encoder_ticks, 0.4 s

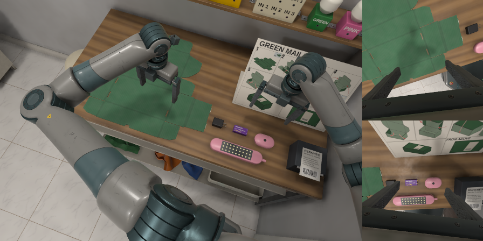R joints 66 -5 -59 81 59 -115 72, 589 114 898, -1 0 -100, 1 -100 0, 128. L joints 22 75 -13 119 82 -105 33, 440 503 909, 0 0 -100, 0 -100 0, 128. Torso joints 671. Base. Camera 73 228 1659, 37 17 -91, 52 -86 5
2802,1993,1372,2973,2715,734,2864,128,2299,2902,1896,3405,2982,855,2422,128,671,0,0,2048

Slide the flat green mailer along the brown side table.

2802,1988,1370,2972,2714,735,2867,128,2294,2905,1899,3405,2984,860,2420,128,671,0,1,2049
